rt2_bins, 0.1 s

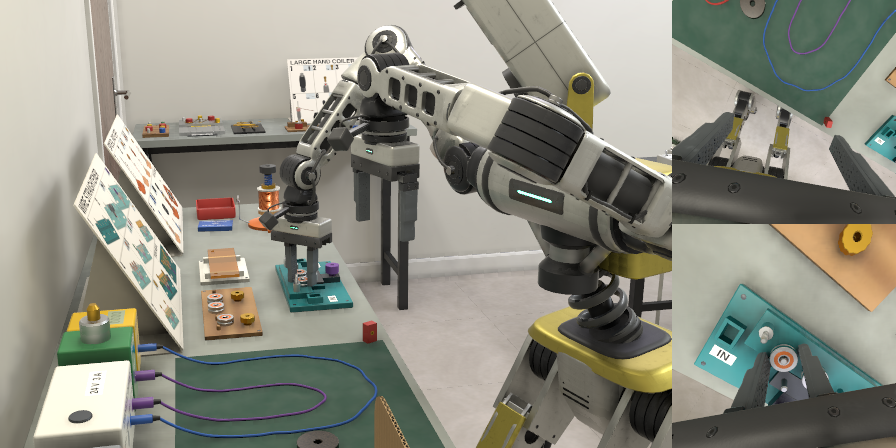R 275 -464 860, 0 0 -100, 51 -86 1, 34. L 335 -67 1077, 0 0 -100, 0 -100 0, 110. Base. Camera 956 931 1413, -46 -84 -28, -88 48 -1

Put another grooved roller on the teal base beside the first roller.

0 130 127 136 128 128 128 176 128 128 128 128 128 128 0 128 128 128
